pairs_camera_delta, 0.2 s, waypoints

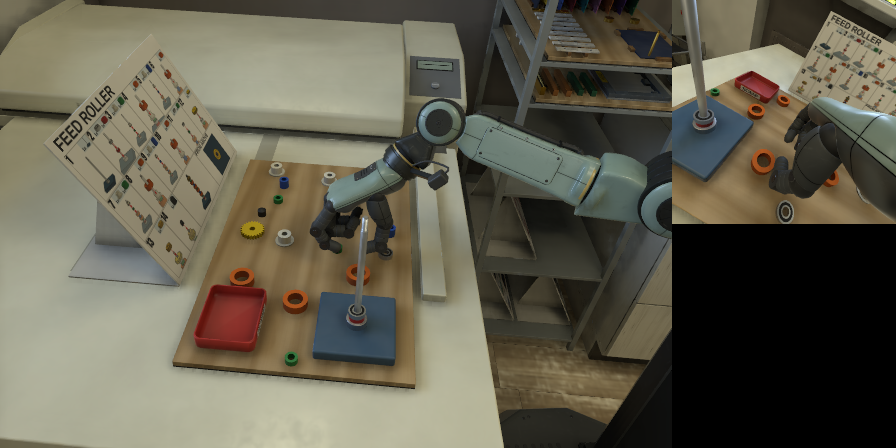R 23 48 909, -7 89 45, -100 -7 -2, 16, tips 22 32 129, 23 80 131, 7 52 89, -13 48 79. Base. Camera 663, 3 -77 -64

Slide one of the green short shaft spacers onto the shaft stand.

position x=-3 y=-24 z=+36 rotation rx=+1.6 ry=+0.5 rz=+0.3 grip=-1 thumb thumb_x=+0 thumb_y=+0 thumb_z=-1 index index_x=+0 index_y=-2 index_z=-1 middle middle_x=+1 middle_y=+0 middle_z=+1 ring ring_x=+0 ring_y=+0 ring_z=+0 | base forward=+0 left=+0 turn_left=+0.0
